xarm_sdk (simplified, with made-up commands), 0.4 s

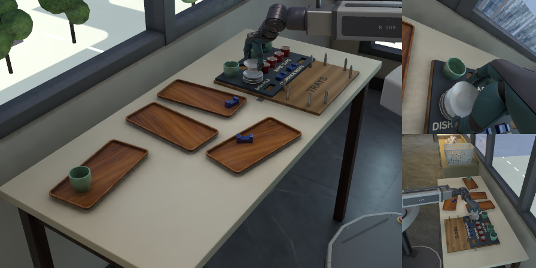R 593 318 923, 0 0 -100, 99 -13 0, 64, tips 16 8 122, 24 86 123, 6 86 123, -8 28 65, -17 31 57. Base. Camera -766 1338 1755, 72 -42 -56, -52 -86 -2
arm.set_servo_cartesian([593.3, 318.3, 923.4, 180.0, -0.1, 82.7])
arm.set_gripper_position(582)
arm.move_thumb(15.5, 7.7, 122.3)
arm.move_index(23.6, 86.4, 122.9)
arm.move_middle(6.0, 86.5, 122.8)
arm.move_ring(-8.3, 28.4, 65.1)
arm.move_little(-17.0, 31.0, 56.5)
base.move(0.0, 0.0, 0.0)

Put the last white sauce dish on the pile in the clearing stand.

arm.set_servo_cartesian([601.8, 311.5, 909.5, 179.6, -0.2, 82.0])
arm.set_gripper_position(449)
arm.move_thumb(16.2, 20.3, 121.4)
arm.move_index(22.9, 79.8, 123.2)
arm.move_middle(6.0, 80.6, 122.1)
arm.move_ring(-8.5, 28.4, 64.0)
arm.move_little(-16.6, 31.0, 57.3)
base.move(0.1, -0.2, 0.0)
